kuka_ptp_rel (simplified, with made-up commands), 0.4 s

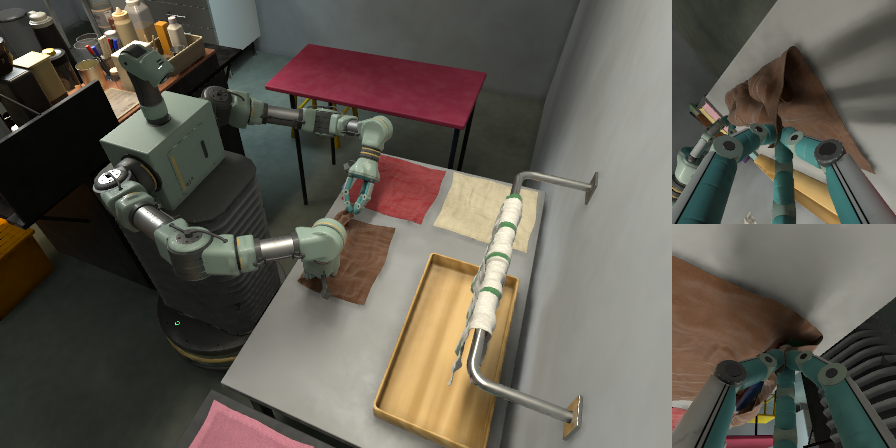R joints 99 24 -102 63 -92 110 -1, 558 -131 838, -28 25 -93, -96 -8 27, 0, tips 0 -8 148, 5 5 149, -5 5 148. L joints 65 35 -45 83 -111 103 95, 564 114 849, 0 -73 -69, 6 69 -73, 0, tips 0 4 148, 9 -7 148, -7 -4 149. Torso joints 198. Base. Camera 925 -731 1769, -31 61 -73, 91 41 -4

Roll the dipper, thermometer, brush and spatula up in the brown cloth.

R: PTP_REL {A1 -1.00, A2 -0.96, A3 -0.27, A4 -4.82, A5 0.61, A6 0.85, A7 -3.86}
R: GRIP(11.3)
L: PTP_REL {A1 5.12, A2 -2.49, A3 -5.89, A4 -6.28, A5 -3.10, A6 5.45, A7 3.96}
L: GRIP(9.8)
